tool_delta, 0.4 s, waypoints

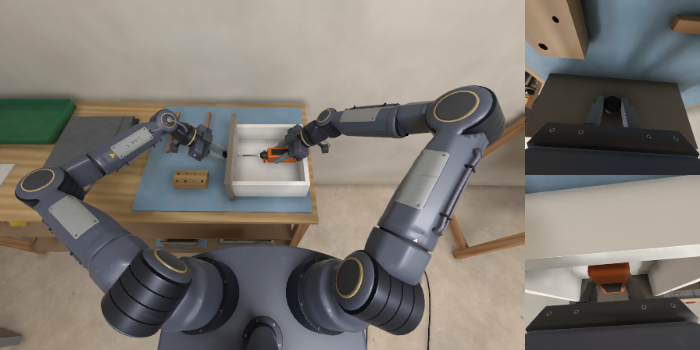R 53 661 466, -68 73 1, -1 1 -100, 42. L -141 664 468, 69 72 -2, 2 0 100, 30. Base. Head 0 60. Camera 746, 0 87 50, 100 0 0

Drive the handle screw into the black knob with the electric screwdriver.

R494502506499499500490 L494499505500498501470 B500500500
